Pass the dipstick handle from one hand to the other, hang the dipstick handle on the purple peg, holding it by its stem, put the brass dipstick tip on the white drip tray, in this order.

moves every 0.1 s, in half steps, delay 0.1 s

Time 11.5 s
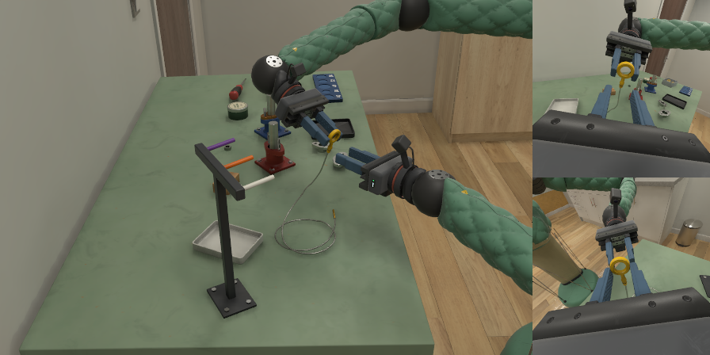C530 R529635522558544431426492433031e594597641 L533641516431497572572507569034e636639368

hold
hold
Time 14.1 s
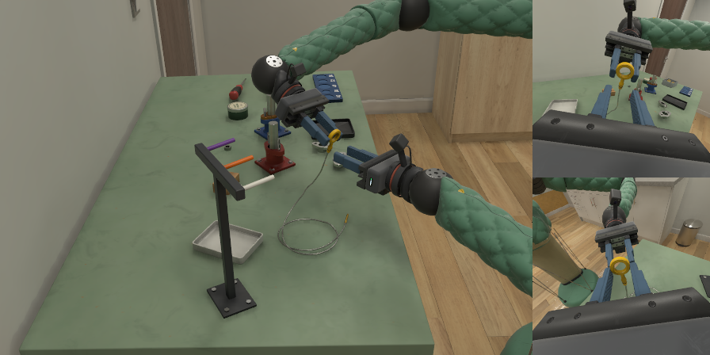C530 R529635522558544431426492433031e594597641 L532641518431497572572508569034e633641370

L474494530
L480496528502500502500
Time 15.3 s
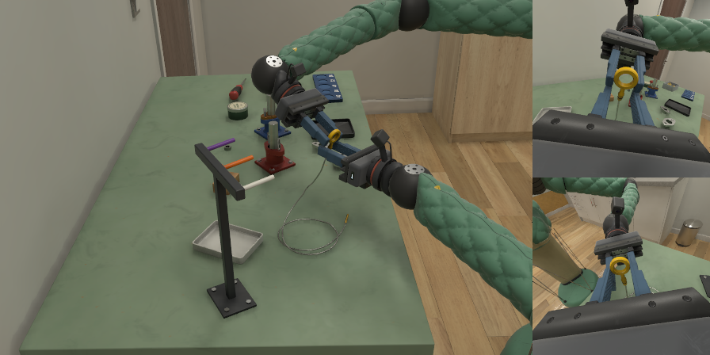C530 R529635522558544431426492433031e594597641 L525641525431494573572507569034e625647376

hold
hold
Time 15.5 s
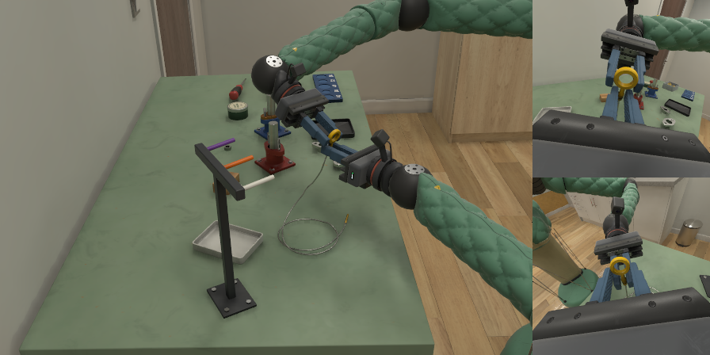C530 R529635522558544431426492433031e594597641 L525641525431495573572507569009e625647376

hold
L504496502
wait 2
R502496502500500500525
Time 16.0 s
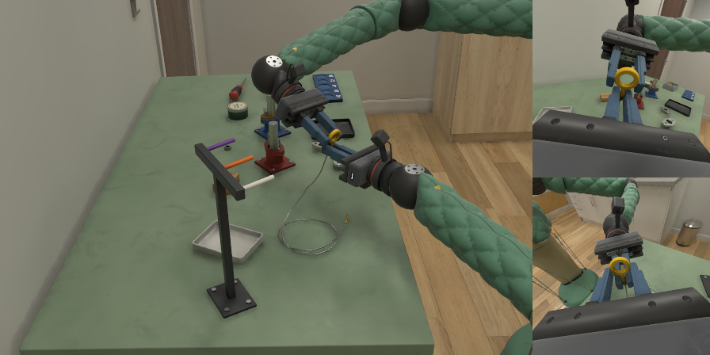C530 R529635522558544432426492433031e594597641 L525641525431495572572507569008e625647376

hold
hold
hold
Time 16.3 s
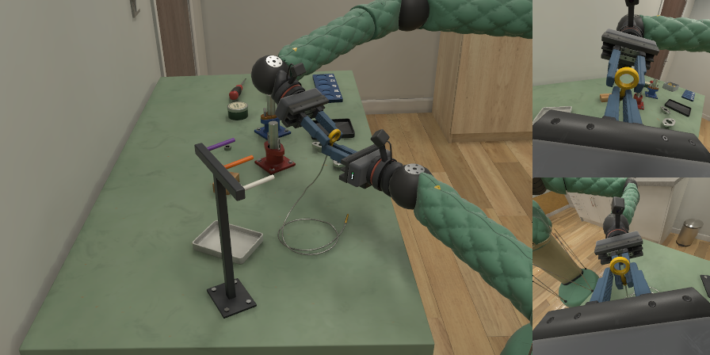C530 R529635522558544432426493433040e594597641 L525641525431495572572507569008e625647376

hold
hold
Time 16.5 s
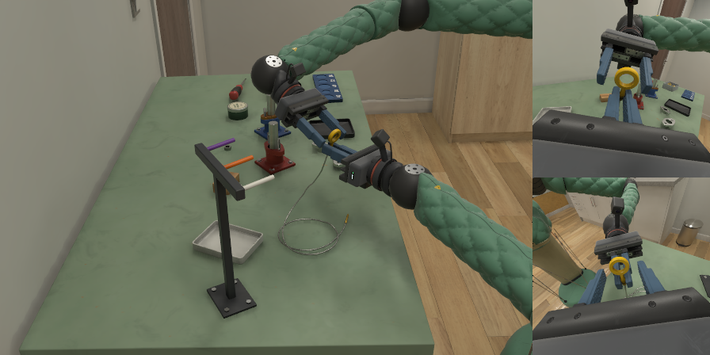C530 R529635522558544432426493433056e594597641 L525641525431494573572507569008e625647376

R500496504
R496492510
R488486524 L502496500500498500500
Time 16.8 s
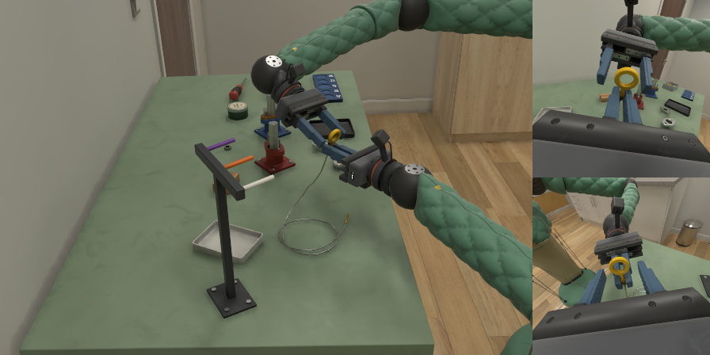C530 R528635522558544432426493433056e594597641 L525641525431494573572507569008e625647376

R480482540 L500494496500492498500
R472480558 L496492488500484496500
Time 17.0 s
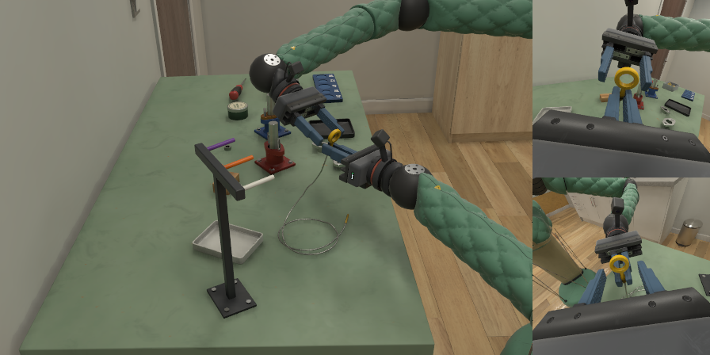C530 R527634524558544432426493433056e594597641 L525641525431494572572507569008e625647376

R470480570e498504494 L490488482500476494500
R470482580e500500498 L480484476500470492500
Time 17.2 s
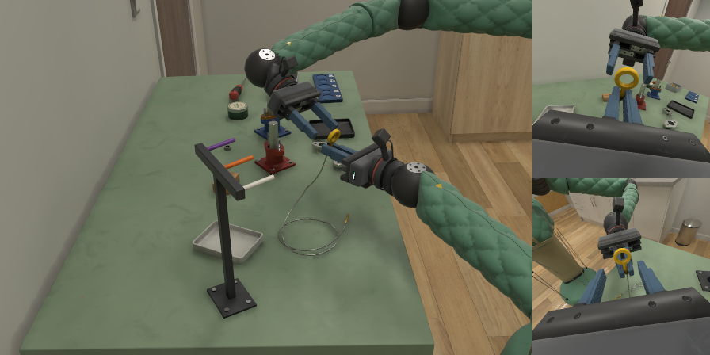C530 R524633529558544432426492433056e595597642 L524640524428495569569506573008e625646376

R474486584 L470480470502464492500
R478494582 L462476464502462490500
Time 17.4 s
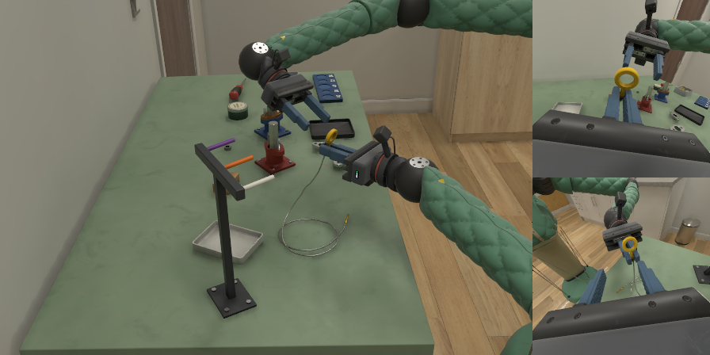C530 R521631537558544431426492433056e595596645 L522639521421497561561504579008e624645376

R484500574 L454474462502460490500
R490500558 L448470462500462490500
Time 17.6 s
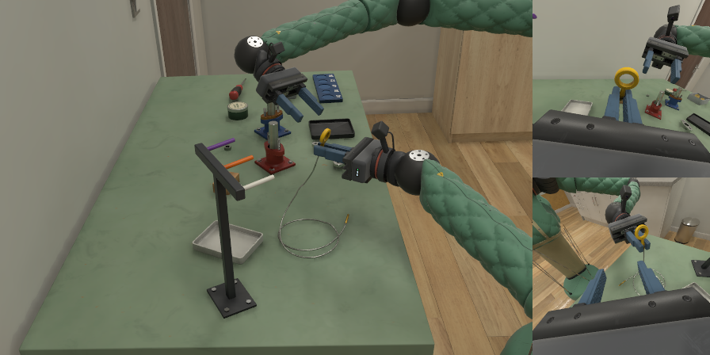C530 R518630546558544431426492433056e596596647 L518637518413500550550502587008e622645378

R494498540 L444470460500460490500
R500498520 L444470460502460488500
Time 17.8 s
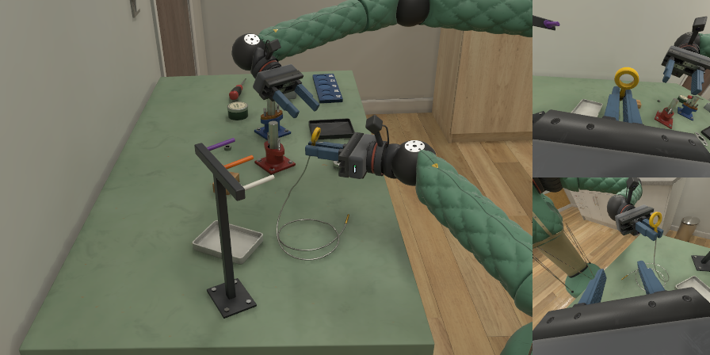C530 R516631552558544431426492433056e597597650 L513635514408503538538500592008e618645380

R502496508 L446472462502460488500
L446472462500460488500
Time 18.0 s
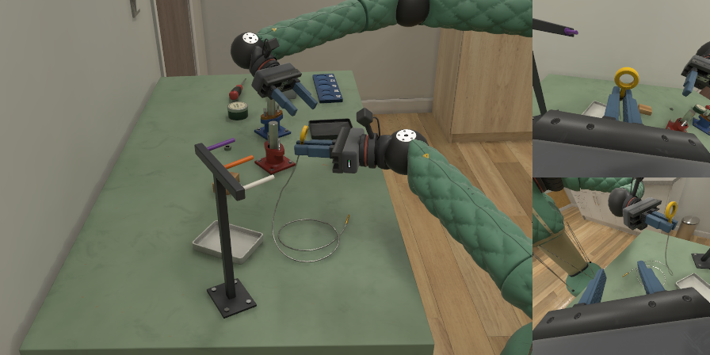C530 R516631554558544431426492433056e597597650 L507632509403506525525498597008e614645383

L448472464500460488500
L454476468500462490500
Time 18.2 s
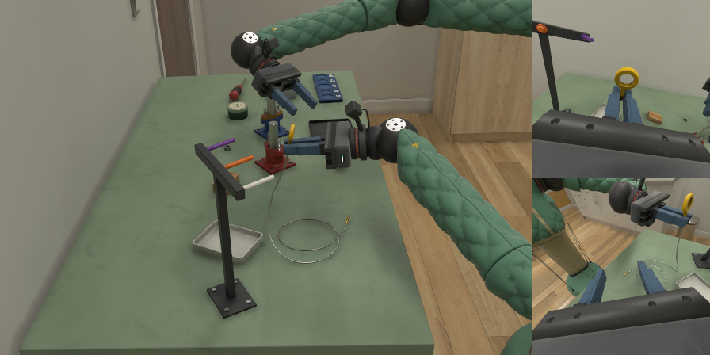C530 R516631554558544432426493433056e597597650 L501630505401511511511497599008e609645388

L458480470500462490500
L462482472500462488500
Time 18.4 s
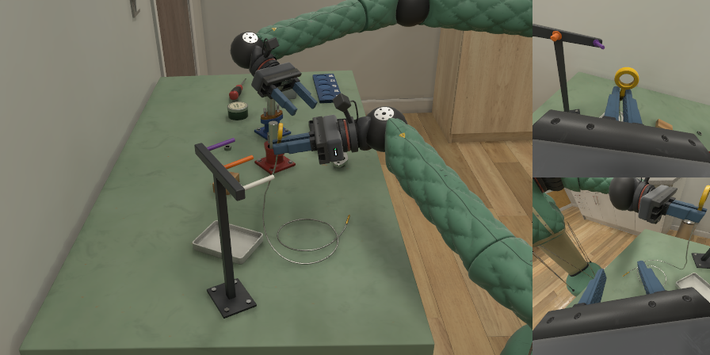C530 R516631554558544432426493433056e597597650 L495628502401515498498496600008e604646393

L466484474500460488500
L474488478500462488500
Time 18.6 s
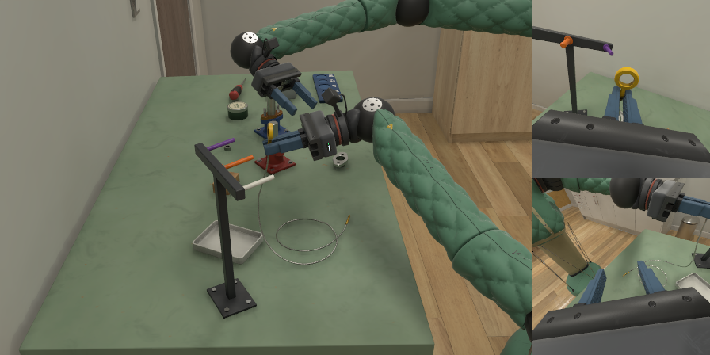C530 R516631554558544432426493433056e597597650 L491626499403519485484497599008e600646398

L480492484498466490500
L488494488498476494500
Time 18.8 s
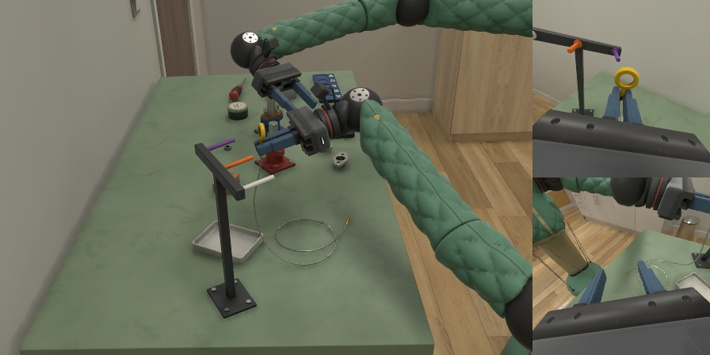C530 R516631554558544432426493433056e597597650 L488625496407523472471498596008e595647404

L494494492500484496500
L500494496500490498500
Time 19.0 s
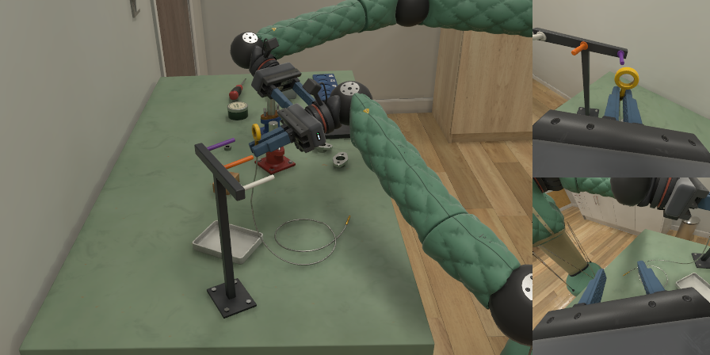C530 R516631554558544432427493433056e597597650 L486625495410525463462499592008e592647408

L502494500
hold
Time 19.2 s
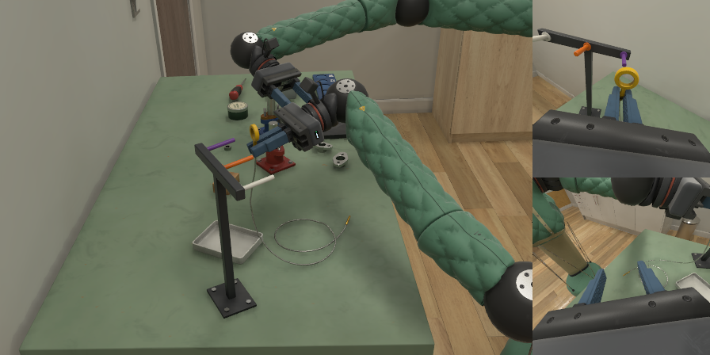C530 R516631554558544432426493433056e597597650 L486625494412526460458499591008e591647409

R504498502
hold
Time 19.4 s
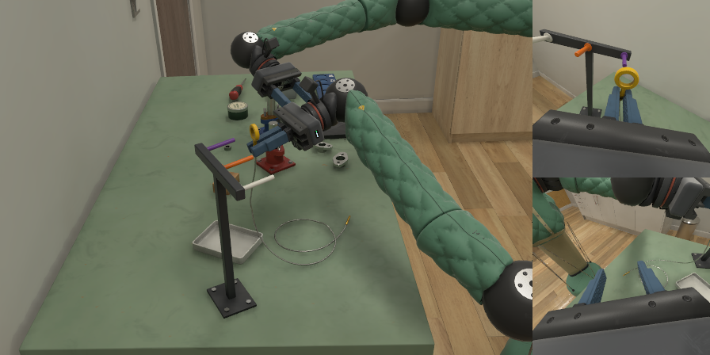C530 R516631554558544432426493433056e598597651 L486625494412526459458500591008e590647410

hold
L498496500
L494496496
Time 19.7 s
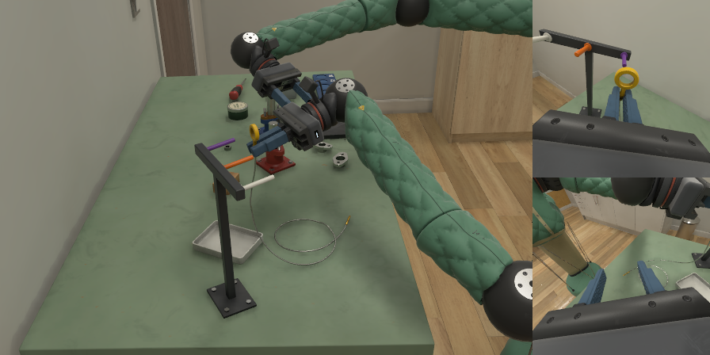C530 R516631554558544432426493433056e598597651 L486625494412526459458500591008e590647410

L484498490
L476498486
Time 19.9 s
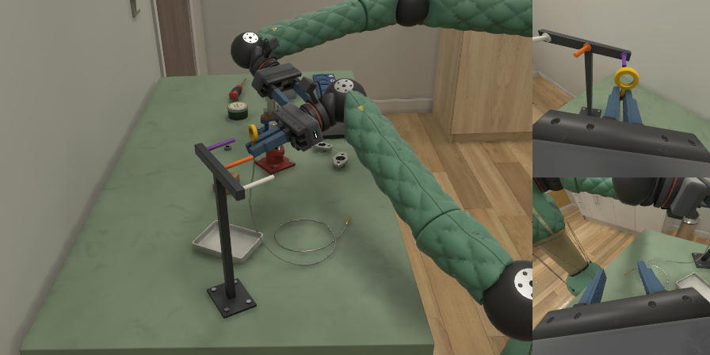C530 R516631554558544432426493433056e598597651 L485625493412526459458500591008e590646410

L468498482
L466498482
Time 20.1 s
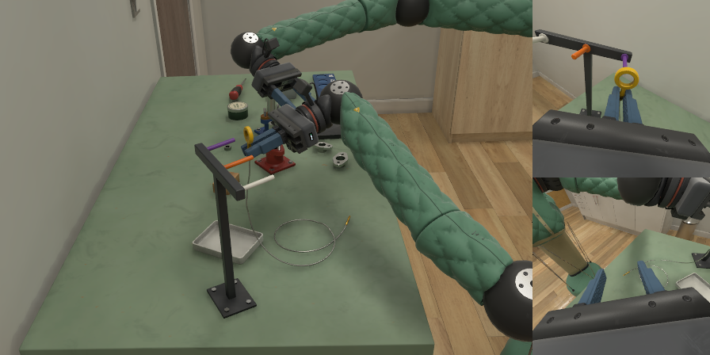C530 R516631554558544432426493433056e598597651 L482625492413526459458500591008e590646410

L466500480
L466500482
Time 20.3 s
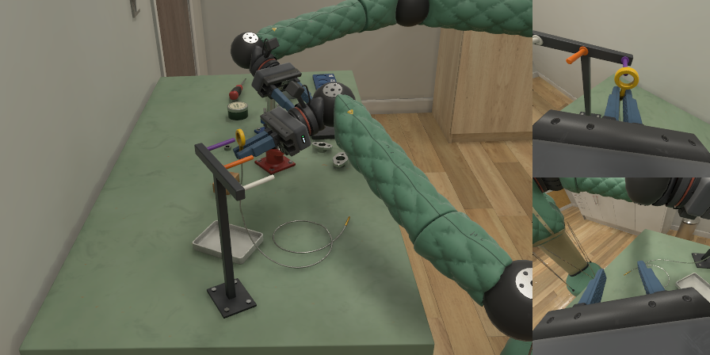C530 R516631554558544432426493433056e598597651 L478626490413526459458500591008e590646409

L468502484
L470502486
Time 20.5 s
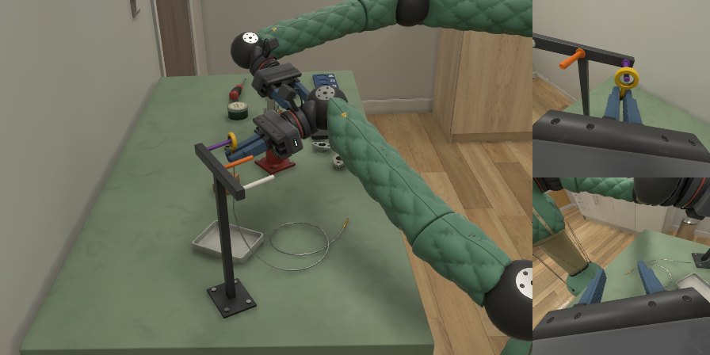C530 R516631554558544432426493433056e598597651 L474626488412526459458500591008e590646409

L476502488
L482500490
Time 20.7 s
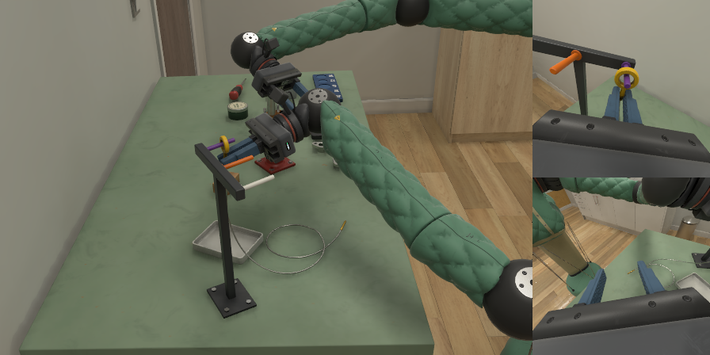C530 R516631554558544432426493433056e598597651 L471627486412526459458500591008e590646410

L488500494
L492498498
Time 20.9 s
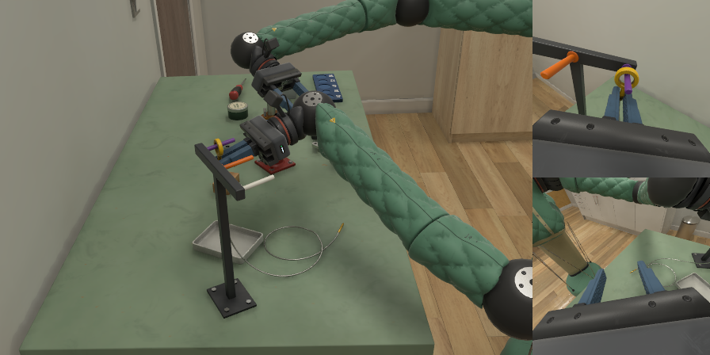C530 R516631554558544432426493433056e598597651 L469627485412526459458500591008e590646410

L498498500
hold
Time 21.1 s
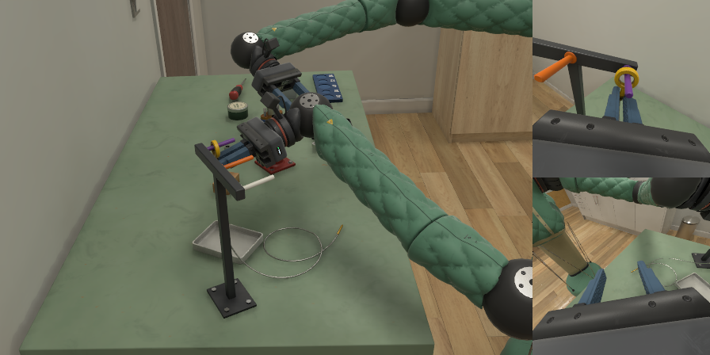C530 R516631554558544432426493433056e598597651 L467628484412526459458500591008e590646410

hold
hold
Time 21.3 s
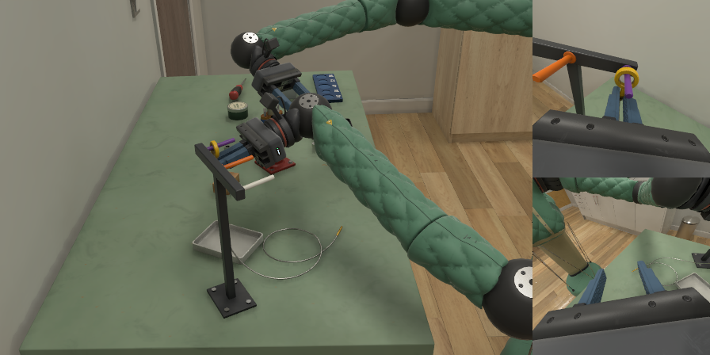C530 R516631554558544432426493433056e598597651 L467628484412526460458500591008e590646410

hold
hold
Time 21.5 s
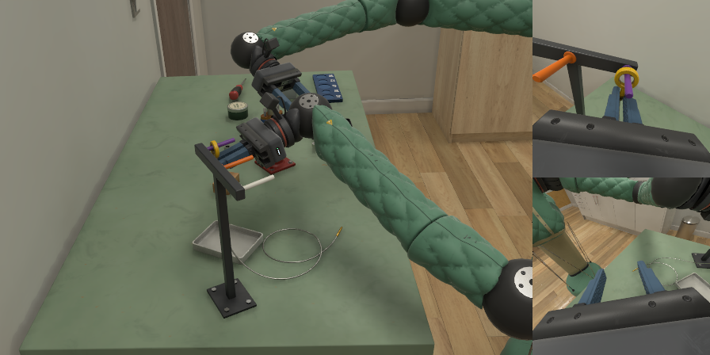C530 R516631554558544432426493433056e598597651 L467628484412526460458500591008e590646410

hold
hold
